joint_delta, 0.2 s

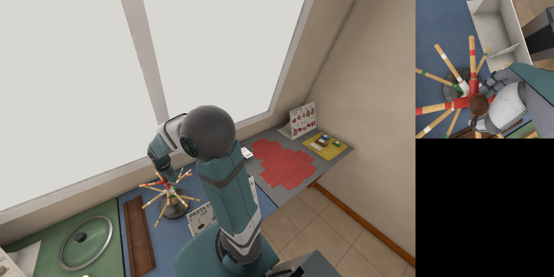R joints -19 16 122 42 168, 468 133 334, 52 31 -80, -69 -41 -60, 44, tips 15 18 124, 24 76 125, 6 77 125. Torso joints 768. Base. Camera 13 133 966, 65 -35 -67, -48 -88 0

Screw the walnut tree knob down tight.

R505499502499450501t500500500i500500500m500501500
